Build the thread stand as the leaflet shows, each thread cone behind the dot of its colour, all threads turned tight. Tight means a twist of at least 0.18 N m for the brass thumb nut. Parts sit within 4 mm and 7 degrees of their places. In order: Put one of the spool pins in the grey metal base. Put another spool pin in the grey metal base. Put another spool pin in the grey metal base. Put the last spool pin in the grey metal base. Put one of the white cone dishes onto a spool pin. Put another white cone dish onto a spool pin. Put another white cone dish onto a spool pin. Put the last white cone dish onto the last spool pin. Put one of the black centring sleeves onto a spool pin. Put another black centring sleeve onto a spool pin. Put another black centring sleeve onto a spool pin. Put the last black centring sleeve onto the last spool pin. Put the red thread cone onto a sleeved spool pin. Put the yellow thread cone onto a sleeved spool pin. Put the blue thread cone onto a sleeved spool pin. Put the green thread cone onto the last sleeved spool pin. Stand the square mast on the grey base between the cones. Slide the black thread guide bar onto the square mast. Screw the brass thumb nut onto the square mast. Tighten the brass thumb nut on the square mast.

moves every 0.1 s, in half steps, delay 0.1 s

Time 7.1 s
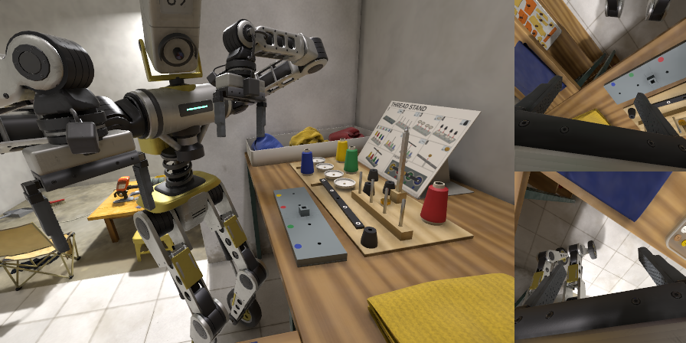C521 R443546325500600500439500421110e372507326 L488531386492595471572526565110e543487454

L489486438463522500500e498488509
L489480436462524499500e497484510
L488476437459528496500e497484513
L486470439455530494500e497484513
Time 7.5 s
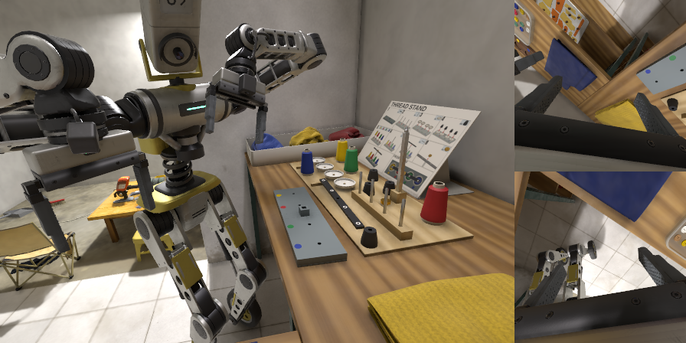C521 R443546325500600500439500421110e372507326 L486527373485584447582541541110e542484456

L484464442452532491500e497484513
L484458445451536490500e497484513
L480452452449538486500e496484515
L479448459446538483500e496484515
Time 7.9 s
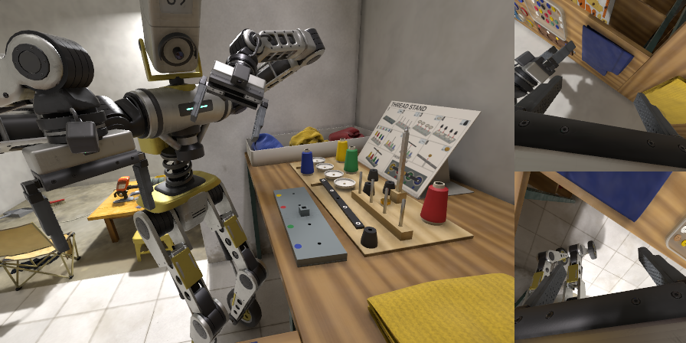C521 R443546325500600500439500421110e372507326 L482518361474562426591541503110e541480458

L476444469444540479500e496484515
L477438478441544477500e496484517
L479434488438544471500e496484520
L483430499435544466500
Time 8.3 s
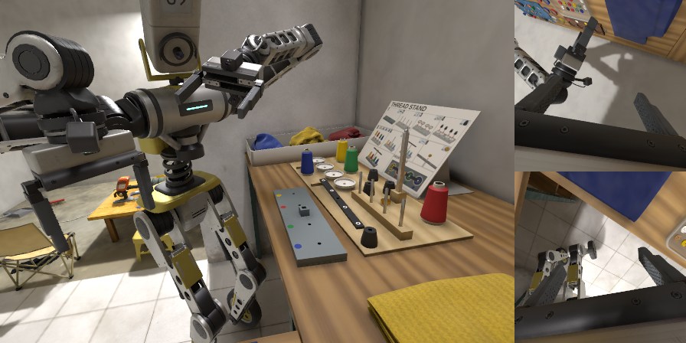C521 R443546325500600500439500421110e372507326 L478506356457534416590516460110e540476462

L486430514431546458500
L495436525428548449500
L504448535427546441500
L511466543432542438500e505502531
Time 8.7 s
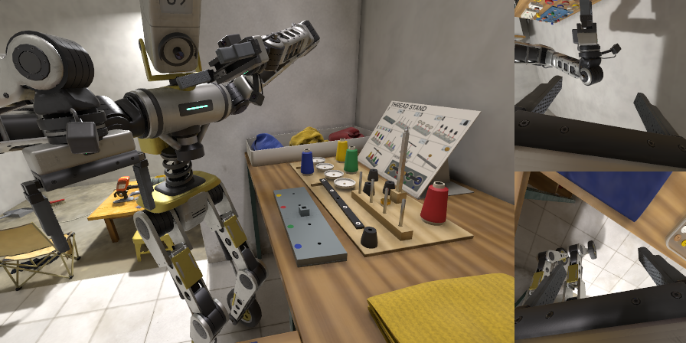C521 R443546325500600500439500421110e372507326 L476492361436511424566457439110e539473468

L521486546439538436500e508508531
L531506547449536433500e505504531
L539522546456534431500
L548538546461532431500
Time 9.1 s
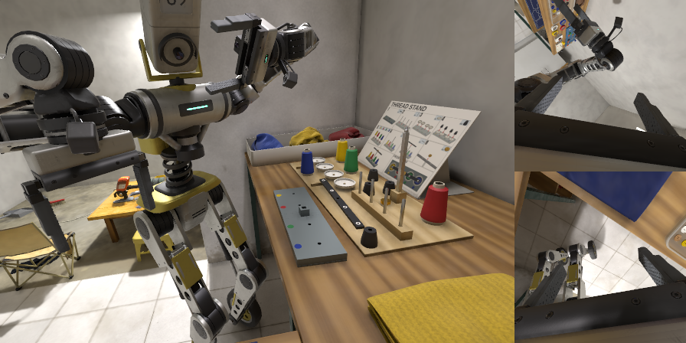C521 R443546325500600500439500421110e372507326 L483493371424518438518413454110e540474475

L558550546469530432500e504506529
L568558549476530433500e505508528
L578564550483528433500e504506527
L588566551490526434500e501502527
